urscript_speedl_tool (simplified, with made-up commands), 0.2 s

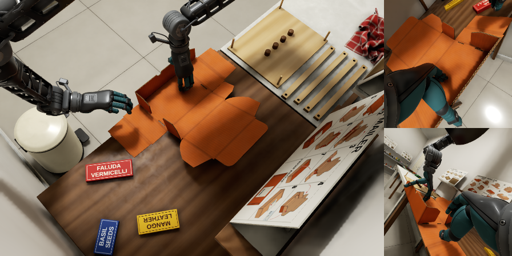R -181 995 546, 60 80 5, 80 -60 6, 45, tips 15 17 124, 21 77 126, 4 77 125, -13 77 122. L -4 1043 716, -14 94 30, -41 -33 85, 96, tips 15 11 123, 21 -103 125, 4 -104 125, -12 -105 122. Base. Camera 1079, 5 90 43, 100 -5 0

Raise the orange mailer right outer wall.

right: speedl(in_tool([-0.042, -0.103, -0.023, -0.05, -0.39, 0.50]), a=5)
right: rq_move(135)
right: set_thumb([0.000, 0.000, 0.000])
right: set_index([0.000, 0.000, 0.000])
right: set_middle([0.000, 0.000, 0.000])
right: set_ring([0.000, 0.000, 0.000])
left: speedl(in_tool([0.000, 0.000, 0.000, 0.00, 0.00, 0.00]), a=5)
left: rq_move(0)
left: set_thumb([0.000, 0.000, 0.000])
left: set_index([0.000, 0.000, 0.000])
left: set_middle([0.000, 0.000, 0.000])
left: set_ring([0.000, 0.000, 0.000])
set_base([0.000, 0.000, 0.00])
